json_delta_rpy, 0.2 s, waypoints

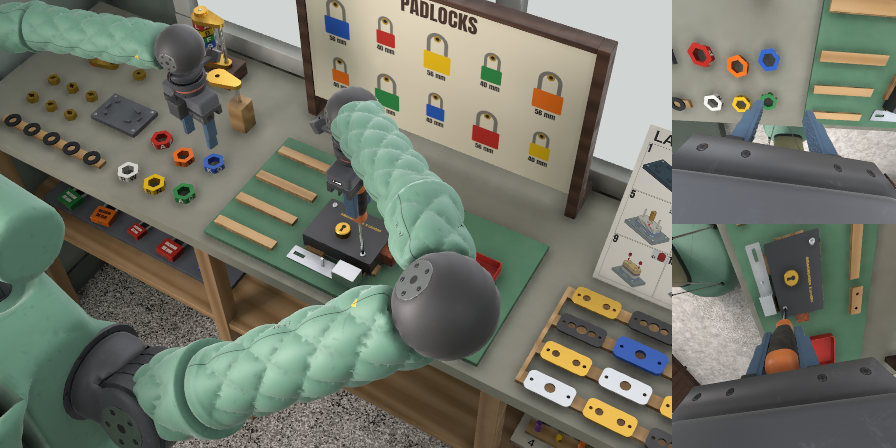R 563 -296 195, 0 0 -100, 100 0 0, 29. L 592 87 153, 0 0 -100, -16 -99 0, 56. Camera -283 -877 1361, 52 39 -76, 54 -84 -6

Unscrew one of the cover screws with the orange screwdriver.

{"right": {"position": {"x": 0.1, "y": -0.1, "z": -1.5}, "rotation": {"roll": 0.0, "pitch": 0.0, "yaw": 13.0}, "grip": 0.01}, "left": {"position": {"x": 0.1, "y": -0.2, "z": -0.1}}}
